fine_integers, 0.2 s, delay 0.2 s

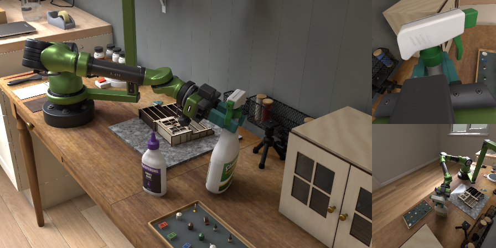R 323 569 200, 33 90 -30, 94 -34 1, 31. Camera 1289 593 712, -87 -13 -48, -15 99 1
32327,56866,19974,-17204,-12075,-12673,3069

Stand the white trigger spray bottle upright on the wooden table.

32266,56644,20008,-16663,-11661,-13098,0
